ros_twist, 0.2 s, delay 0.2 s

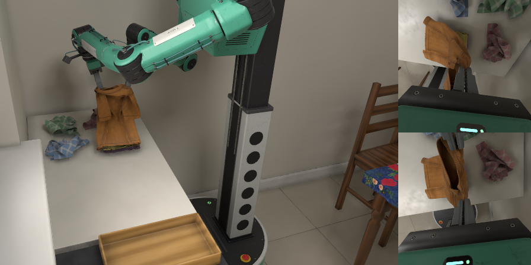R 346 -211 1017, 20 -1 -98, -1 -100 1, 2. L 462 -217 1016, -21 2 -98, -1 -100 -2, 3. Base. Camera 680 1265 1633, -36 -79 -49, -92 38 7

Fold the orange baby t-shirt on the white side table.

right_twist: {linear: {x: 0.000, y: 0.000, z: 0.000}, angular: {x: 0.00, y: 0.00, z: 0.00}}
right_gripper: {position: 0.002}
left_twist: {linear: {x: 0.000, y: 0.000, z: 0.000}, angular: {x: 0.00, y: 0.00, z: 0.00}}
left_gripper: {position: 0.002}
cmd_vel: {linear: {x: 0.000, y: 0.000}, angular: {z: 0.00}}
